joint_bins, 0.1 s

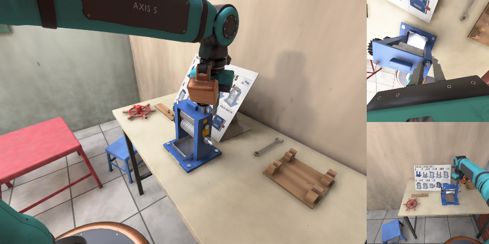R joints 17 -9 109 0 80 150, 544 -150 200, 0 0 -100, 23 -97 0, 23. Camera 134 -351 448, 68 50 -54, 58 -81 -1

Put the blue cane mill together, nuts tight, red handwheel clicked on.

128 128 128 128 128 97 54
